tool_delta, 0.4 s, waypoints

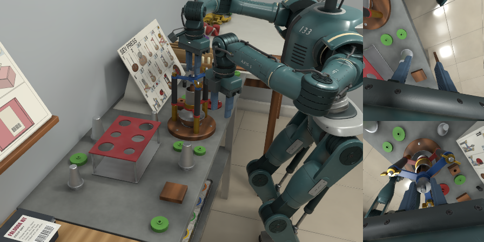R 46 582 1292, 0 100 0, -68 0 73, 29. L 126 606 1046, 0 100 0, 62 0 -79, 50. Base. Camera 828, 0 53 85, 100 -1 0

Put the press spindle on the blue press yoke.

R500500503499500501515 L500500500 B500500500
